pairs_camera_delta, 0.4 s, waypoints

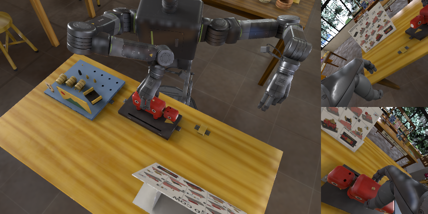R -43 -14 968, -5 54 84, -56 68 -47, 54, tips 15 0 125, 23 68 126, 7 69 124, -10 43 56, -22 42 51. L 424 -27 915, -2 55 84, 46 -74 49, 58, tips 15 -10 125, 23 -83 125, 6 -83 125, -10 -41 66, -21 -39 60. Base. Camera 900, 1 -55 -83

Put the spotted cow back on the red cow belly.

R: position x=+0 y=-1 z=+3 rotation rx=+0.3 ry=+0.3 rz=-0.1 grip=-14 thumb thumb_x=+0 thumb_y=+25 thumb_z=+0 index index_x=-1 index_y=-15 index_z=-4 middle middle_x=+0 middle_y=-8 middle_z=-2 ring ring_x=+0 ring_y=+0 ring_z=+0 little little_x=+1 little_y=+0 little_z=+0 | L: position x=+0 y=+0 z=+0 rotation rx=+0.1 ry=+0.0 rz=+0.0 grip=-1 thumb thumb_x=+0 thumb_y=+0 thumb_z=+0 index index_x=+0 index_y=+1 index_z=+0 middle middle_x=+0 middle_y=+1 middle_z=+0 ring ring_x=+0 ring_y=+0 ring_z=+0 little little_x=+0 little_y=+0 little_z=+0 | base forward=+0 left=+0 turn_left=+0.0
